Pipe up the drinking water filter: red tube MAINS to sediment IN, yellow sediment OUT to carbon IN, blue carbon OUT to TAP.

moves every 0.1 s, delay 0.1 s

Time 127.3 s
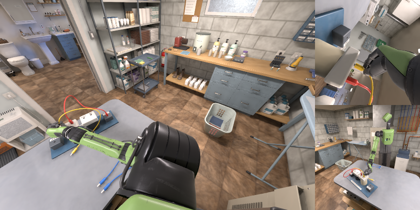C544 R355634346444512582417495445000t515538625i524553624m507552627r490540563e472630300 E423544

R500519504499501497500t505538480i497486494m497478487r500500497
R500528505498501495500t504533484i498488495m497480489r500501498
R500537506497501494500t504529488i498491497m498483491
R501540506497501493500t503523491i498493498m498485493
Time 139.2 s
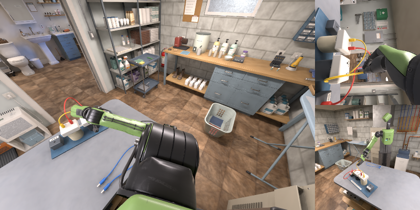C544 R389623363469557576406470483000t515542626i524550625m507549626r490540566e496625324 E423544

Rr500500497
Rr500500497
Ri496484492
Rt504529486i496483492r500500497
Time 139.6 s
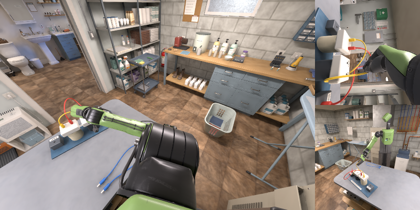C544 R389623363469557576406470483000t514546625i522550626m505546625r490540562e496625324 E423544

Rr500501497
Ri494485493
Rr500501498
Rr500501498
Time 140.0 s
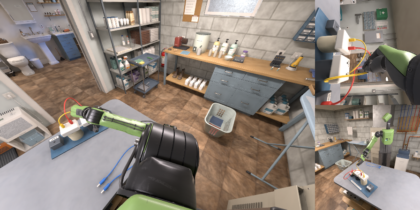C544 R389623363469557576406470483000t515547624i525548625m505546625r490541558e496625324 E423544

hold
Rr500501499
Rr500501499
Rr500501499
hold
